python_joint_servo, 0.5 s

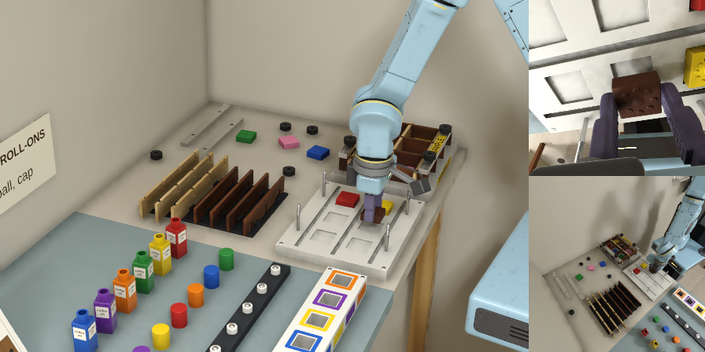R joints -20 26 2 133 -9 25 10, 396 133 56, -1 0 -100, 13 -99 0, 35. Torso joints 455. Camera -123 1366 855, 45 -75 -48, -86 -52 1
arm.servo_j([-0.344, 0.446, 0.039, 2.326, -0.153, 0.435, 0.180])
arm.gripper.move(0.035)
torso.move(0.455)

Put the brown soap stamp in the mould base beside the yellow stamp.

arm.servo_j([-0.344, 0.466, 0.037, 2.339, -0.144, 0.373, 0.191])
arm.gripper.move(0.000)
